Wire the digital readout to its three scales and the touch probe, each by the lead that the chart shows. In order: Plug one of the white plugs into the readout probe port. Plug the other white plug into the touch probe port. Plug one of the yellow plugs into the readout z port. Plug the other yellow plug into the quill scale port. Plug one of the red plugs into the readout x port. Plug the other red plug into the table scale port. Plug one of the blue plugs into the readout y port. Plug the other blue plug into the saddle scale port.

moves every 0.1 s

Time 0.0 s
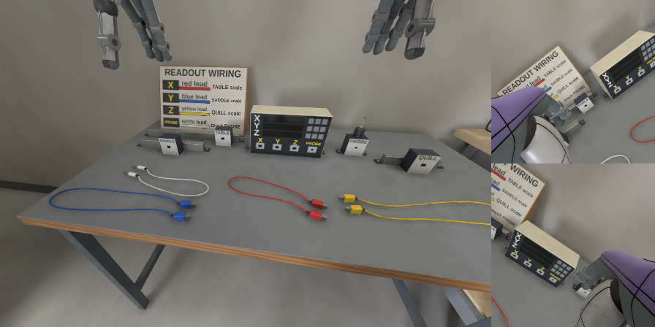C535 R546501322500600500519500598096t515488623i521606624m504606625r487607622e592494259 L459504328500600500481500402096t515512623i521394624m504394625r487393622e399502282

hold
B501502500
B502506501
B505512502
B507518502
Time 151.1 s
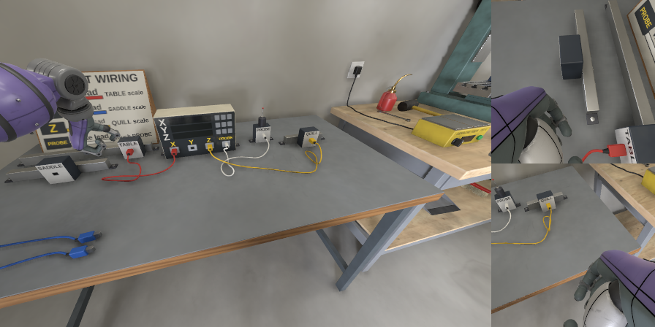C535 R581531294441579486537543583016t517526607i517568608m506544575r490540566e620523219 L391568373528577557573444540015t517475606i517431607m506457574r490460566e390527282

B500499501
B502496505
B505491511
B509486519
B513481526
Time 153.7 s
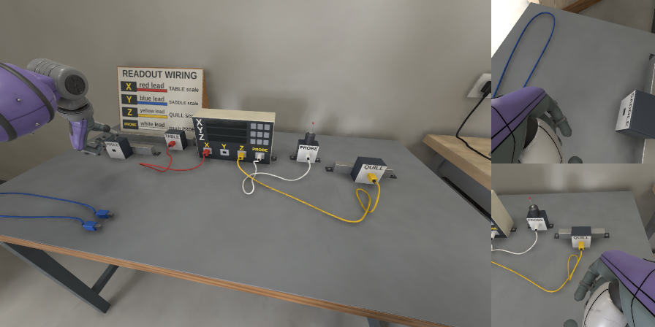C535 R581531294441579486537543583016t517526607i517568608m506544575r490540566e620523219 L391568373528577557573444540015t517475606i517431607m506457574r490460566e390527282

Lt501488505i504509503m499503490r500502492
Lt502476503i504507504
Lt502475501i502502504m499502492
Lt501481500i500496505
Lt501491502i500495505
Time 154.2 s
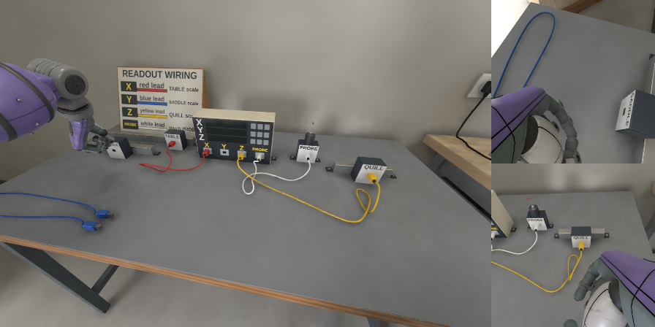C535 R581531294441579486537543583016t517526607i517568608m506544575r490540566e620523219 L391568373528577557573444540000t519448610i521434614m505460564r490462558e390527282

Lt500497504i500495504
Lt499501505i500495504
Lt499503506i500495504
Lt499503505i500495504
Lt499503504i500494503
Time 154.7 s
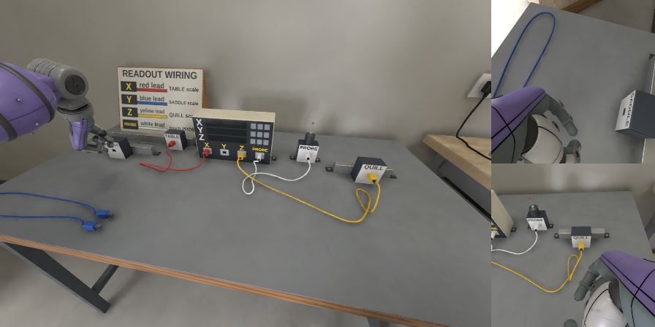C535 R581531294441579486537543583016t517526607i517568608m506544575r490540566e620523219 L391568373528577557573444540000t518450618i521426621m505460564r490462558e390527282

Lt499503503i500494503
Lt499504503i500494503
Lt499504502i500494502
L501500500500501500500i500493502
L504502501500503499500
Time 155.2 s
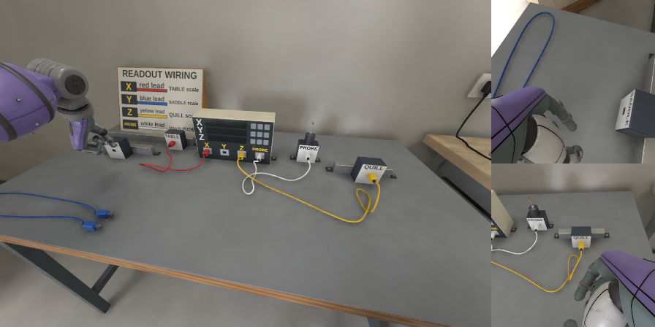C535 R581531294441579486537543583016t517526607i517568608m506544575r490540566e620523219 L392568373529577557573444539002t516454622i521415625m505460564r490462558e390527282

L509504501499505499500
L514505501499508498500
L518506502499510497500e502507503
L521508501498513497500e503512504
L526509501498516496500e504513505
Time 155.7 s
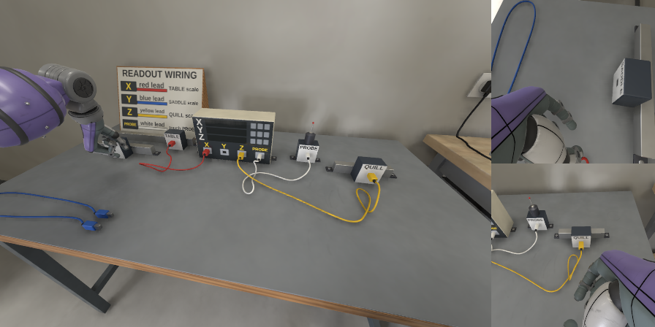C535 R581531294441579486537543583016t517526607i517568608m506544575r490540566e620523219 L401571373542577548577441526003t516455622i521413626m505460564r490462558e391530283

L530510500499518495500e503513504
L532511498499520495500e503515503
L532512497500522494500e502516501
L533512495500524493500e503518501
L533511493501525492500e503520500
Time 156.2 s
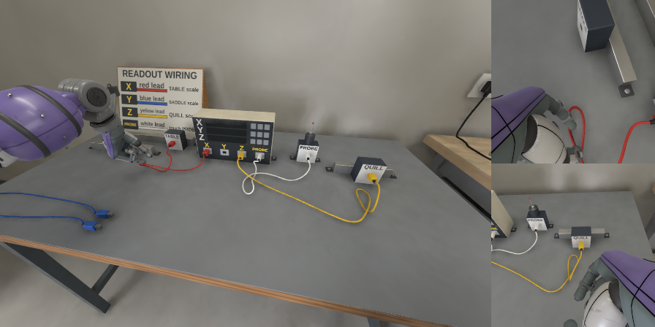C535 R581531294441579486537543583016t517526607i517568608m506544575r490540566e621523219 L420577371566571525574433495003t516455622i521413626m505460564r490462558e393539284

L534511491502526491500e503523498
L529510489504525491500e502524497
L527509486506525490500e501526494
L522507485507525490500e501526492
L518505485509524490500e502527491
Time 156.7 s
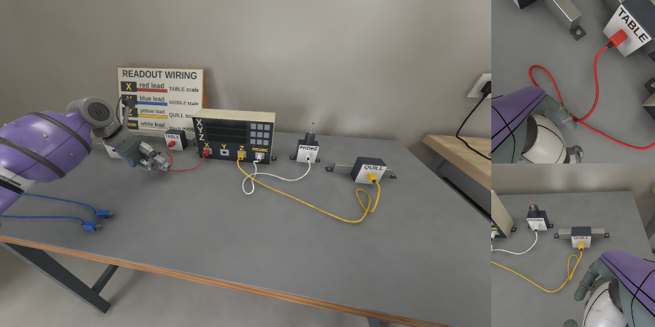C535 R581531294441579486537543583016t517526607i517568608m506544575r490540566e620523219 L435581362582557495550424458003t516455622i521413626m505460564r490462558e394552282

L514503484512522490500e501529488
L509500483514519490500e499528484
L503498483515517491500e499526483
L497497482516516492500e499525481
L491497482517513493500e498524478
